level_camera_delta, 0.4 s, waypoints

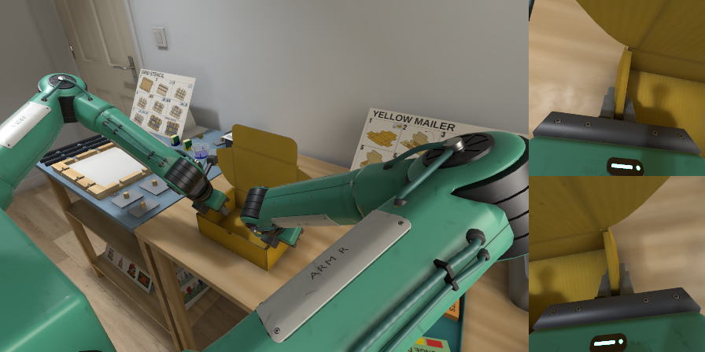R 50 536 541, 31 84 43, 81 0 -58, 9. L -136 536 667, 31 85 43, 82 0 -58, 9. Base. Camera 562, -1 53 85, 100 2 0

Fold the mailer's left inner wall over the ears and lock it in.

R544501548501500500491 L548500547500500499491 B500500500
